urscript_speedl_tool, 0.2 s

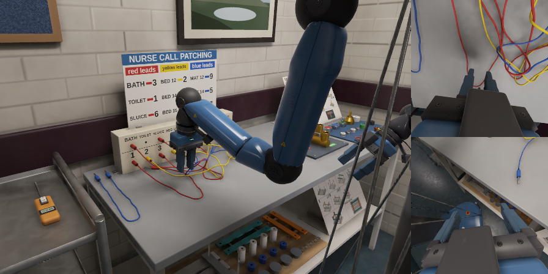R 444 388 789, -68 73 4, 5 0 100, 94. L -65 408 833, -7 99 9, 79 1 61, 27. Base. Camera 1269, 0 35 94, 100 0 0

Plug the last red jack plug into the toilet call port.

speedl(in_tool([0.000, 0.000, 0.000, 0.00, 0.00, 0.00]), a=5) # right
rq_move(0) # right
speedl(in_tool([-0.054, 0.008, 0.174, -0.02, -0.27, 0.00]), a=5) # left
rq_move(183) # left
set_base([0.000, 0.000, 0.00])
